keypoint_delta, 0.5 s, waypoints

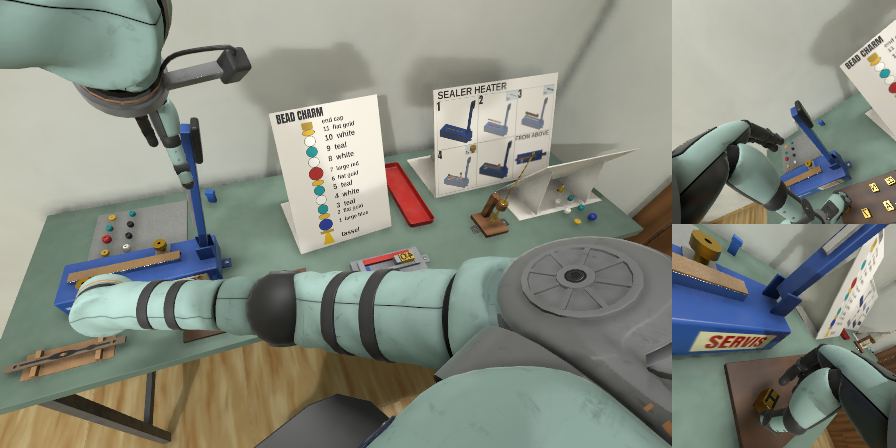R -277 620 298, 0 100 0, 64 0 76, 21, tips 13 16 104, 12 63 105, 6 36 62. L -187 235 302, 0 100 0, 59 0 -81, 81, tips 13 10 103, 18 -89 104, 3 -90 105. Base. Camera 661, 2 76 65, 100 -3 0

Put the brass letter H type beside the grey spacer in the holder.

R501510500501500503496500496t501499500i500500500m500500500 L500500500 B500500500
